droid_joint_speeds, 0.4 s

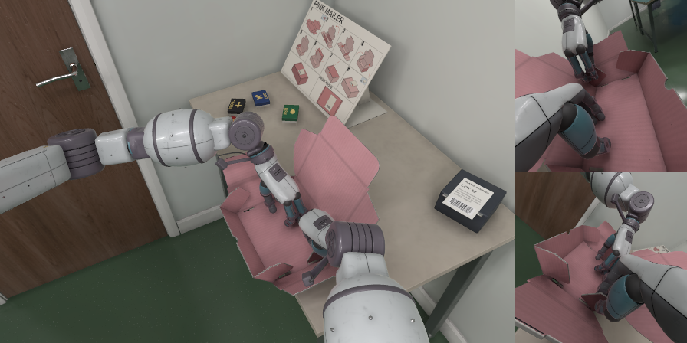R joints 102 46 -82 98 88 -45 -33, 773 -90 62, 21 3 -98, 24 97 8, 0, tips 20 46 152, 30 64 153, 6 65 154. L joints 88 35 -60 84 87 -68 -43, 789 73 23, 1 0 -100, -16 99 0, 39, tips 21 -28 153, 30 -87 154, 5 -88 154. Torso joints 392. Base. Camera 390 -424 864, 39 57 -72, 78 -62 -7

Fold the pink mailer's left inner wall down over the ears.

[-0.02, 0.04, -0.05, 0.13, -0.21, 0.08, 0.13, 1.00, 0.000, 0.000, 0.000, 0.000, 0.000, 0.000, 0.000, 0.000, 0.000, 0.00, 0.00, 0.00, 0.00, 0.00, 0.00, 0.00, 0.68, 0.000, 0.000, 0.000, 0.000, 0.000, 0.000, 0.000, 0.000, 0.000, 0.000, 0.000, 0.000, 0.000]
